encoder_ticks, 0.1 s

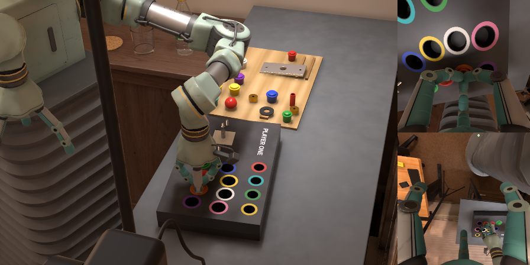R joints 103 42 -71 138 -107 125 146, 305 -170 274, 0 0 -100, 0 100 0, 142, tips 0 -82 147, 71 41 147, -71 41 147. L joints 73 28 -78 102 -145 119 -17, 485 112 64, 0 0 -100, 68 -74 0, 0, tips 0 8 133, 7 -5 134, -6 -4 134. Torso joints 409. Base. Camera 1208 -625 1022, -55 57 -61, 74 67 -5
3221,2528,1236,3617,834,3471,3709,142,0,-82,147,71,41,147,-71,41,147,2874,2372,1160,3206,402,3397,1858,0,0,8,133,7,-5,134,-6,-4,134,409,0,0,2048

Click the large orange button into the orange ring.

3220,2529,1232,3612,831,3471,3704,142,0,-82,147,71,41,147,-71,41,147,2850,2368,1154,3189,393,3373,1858,0,0,-5,123,-9,5,118,11,7,117,409,0,0,2048
